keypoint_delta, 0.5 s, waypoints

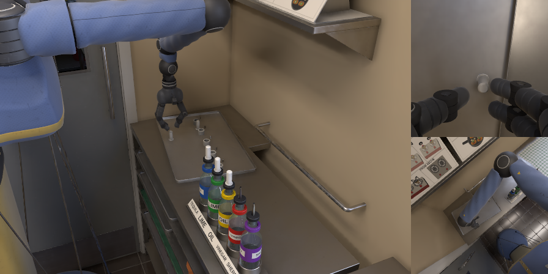R -152 837 1556, 0 100 0, -96 0 -26, 23, tips 0 -24 177, 15 22 178, -15 22 178. Base. Camera 919, 0 50 86, 100 0 0

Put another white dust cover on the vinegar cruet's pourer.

R499527499501499500501499499t500499500i500501500m500501500 B500500500
